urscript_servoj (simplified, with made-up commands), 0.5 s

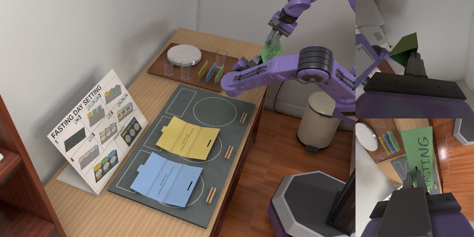R joints 132 6 81 86 82 101 -44, 459 79 347, 33 3 -94, -94 0 -33, 14. L joints 150 35 0 106 84 -95 -134, 475 168 304, 1 -100 -3, 87 -1 48, 0. Torso joints 717. Base. Camera 79 1317 1094, 41 -60 -69, -83 -56 0
right: servoj([2.3072, 0.1044, 1.4100, 1.4985, 1.4345, 1.7604, -0.7693])
right: rq_move(216)
left: servoj([2.6155, 0.6066, -0.0048, 1.8529, 1.4657, -1.6603, -2.3358])
left: rq_move(254)
set_torso([0.717])
set_base([0.000, 0.000, 0.0000])

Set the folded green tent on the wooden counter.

right: servoj([2.3069, 0.1037, 1.4097, 1.4977, 1.4340, 1.7600, -0.7683])
right: rq_move(224)
left: servoj([2.6193, 0.6148, -0.0135, 1.8499, 1.4596, -1.6694, -2.3294])
left: rq_move(216)
